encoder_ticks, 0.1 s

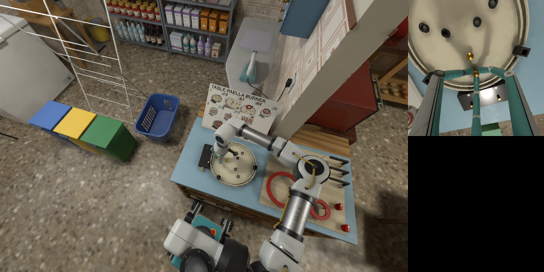R joints 102 9 -105 89 -82 77 113, 464 115 848, -2 -1 -100, -82 57 1, 11, tips 0 -12 198, 11 5 199, -9 7 199. Torso joints 291. Base. Camera 110 28 1798, 42 22 -88, 47 -88 0
3207,2145,856,3056,1118,2928,3330,11,0,-12,198,11,5,199,-9,7,199,291,0,0,2048

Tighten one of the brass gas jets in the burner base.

3207,2147,857,3058,1117,2928,3319,9,0,4,192,-15,-2,188,10,-11,189,292,0,0,2048
